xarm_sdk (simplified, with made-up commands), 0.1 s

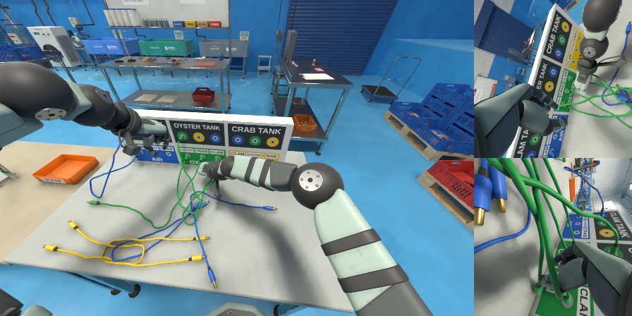R 596 183 847, 54 -9 -83, 21 98 4, 9, tips 12 24 104, 13 54 105, 5 37 62, -8 34 55. L 471 279 1079, 9 19 -98, -91 42 0, 11, tips 13 -23 104, 13 -56 105, 5 -36 62, -8 -34 55. Base. Head 7 41. Camera 138 13 1368, 74 9 -66, 12 -99 0
right.set_servo_cartesian([595.8, 183.2, 847.3, 177.4, 33.3, 166.2])
right.set_gripper_position(93)
right.move_thumb(12.5, 24.2, 104.5)
right.move_index(13.0, 54.3, 105.2)
right.move_middle(5.0, 37.0, 62.2)
right.move_ring(-8.4, 33.8, 55.3)
left.set_servo_cartesian([470.6, 278.5, 1079.0, -179.8, 12.3, -115.0])
left.set_gripper_position(114)
left.move_thumb(12.7, -22.9, 104.4)
left.move_index(12.7, -56.1, 104.9)
left.move_middle(5.4, -36.5, 62.3)
left.move_ring(-8.3, -34.0, 55.4)
base.move(0.0, 0.0, 0.0)
head.move(6.6, 41.4)

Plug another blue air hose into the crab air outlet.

right.set_servo_cartesian([595.4, 180.1, 844.4, 177.4, 33.4, 166.1])
right.set_gripper_position(106)
right.move_thumb(12.6, 23.1, 104.6)
right.move_index(13.0, 54.1, 105.1)
right.move_middle(4.9, 37.0, 62.0)
right.move_ring(-8.4, 33.8, 55.4)
left.set_servo_cartesian([470.5, 278.0, 1079.1, -179.8, 12.3, -115.0])
left.set_gripper_position(112)
left.move_thumb(12.4, -22.7, 104.5)
left.move_index(12.5, -56.5, 105.0)
left.move_middle(5.4, -36.5, 62.4)
left.move_ring(-8.3, -33.3, 54.7)
